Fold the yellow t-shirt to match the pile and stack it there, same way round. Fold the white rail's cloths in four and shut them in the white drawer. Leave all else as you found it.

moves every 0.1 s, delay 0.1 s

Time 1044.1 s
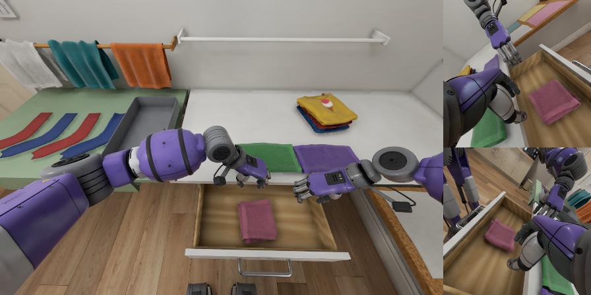C552 R570623297499600500400499509044t515517624i521576625m504576625r488577621e624534246 L524622308501600500400501498044t515483624i521424626m504423625r487423621e430572286 E500552

R506495529 L497496511
R505497527 L499497509
R504499528 L500499509
R503500528 L500500509
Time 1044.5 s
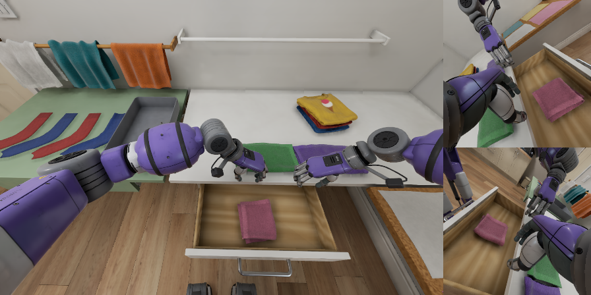C552 R572621311500600500401500510044t515517624i521576625m504576625r488577621e621534254 L523621313501600500400501497044t515483624i521424626m504423625r487423621e430571287 E500552

R503500530 L500500509
R502500531500499500500 L500500509
R500500532500498499500 L501500509
R499501534 L501501510
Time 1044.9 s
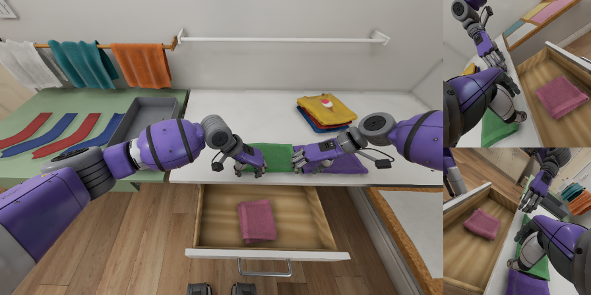C552 R573621322499600499400500509044t515517624i521576625m504576625r488577621e616536265 L523621316501600500400501497044t515483624i521424626m504423625r487423621e432571288 E500552

R499500533501499500500 L501501510
R499500531501499500500 L500500509
R497500530 L501500509
R495501528500499500500 L501500509
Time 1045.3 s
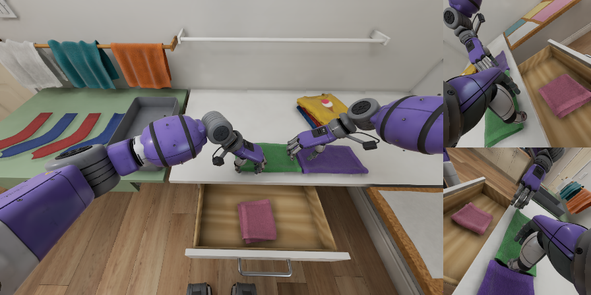C552 R572621336500600500400500507044t515517624i521576625m504576625r488577621e608540275 L523621320501600500400501497044t515483624i521424626m504423625r487423621e434570289 E500552

R495500526 L501500509
R494500522500499500500 L501500508
R493500518500499499500 L501501507
R493501515 L501501507
